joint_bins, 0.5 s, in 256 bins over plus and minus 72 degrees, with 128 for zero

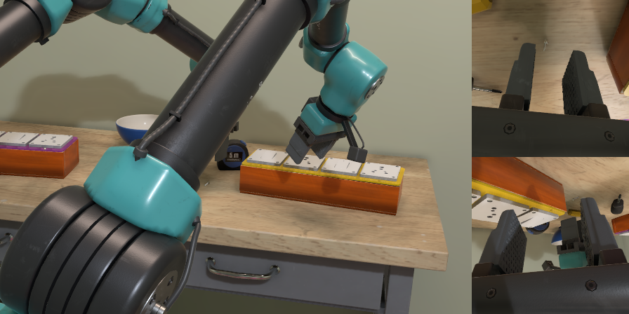R joints -9 46 84 14 40 -73, 714 -105 134, 15 50 -85, -95 32 2, 52. L joints -11 59 70 -23 57 -151, 772 139 69, 0 -1 -100, 7 -100 1, 28. Camera -400 -595 506, 82 48 -31, 51 -86 3

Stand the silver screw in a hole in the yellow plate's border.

128 127 131 131 125 129 141 129 130 129 127 126 128 77
